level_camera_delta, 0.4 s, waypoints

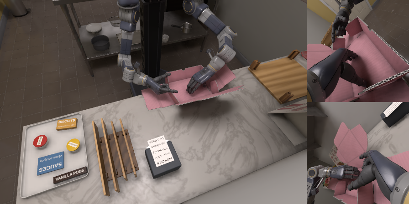R 116 651 556, 96 3 28, 28 10 -96, 70, tips 15 -11 123, 15 105 124, 7 44 73, -10 41 65, -21 40 59. L 270 731 593, 4 99 -15, 95 1 31, 92, tips 13 7 124, 20 -100 126, 4 -100 125, -13 -100 122, -28 -100 105. Base. Camera 1567, 2 83 55, 100 -3 0

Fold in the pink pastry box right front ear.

R500497470504496498502t500499500i500501500m500500501r500499501l500500501 L502516500502500499485t502492502i501502500m501502501r500501500l500500500 B500500500
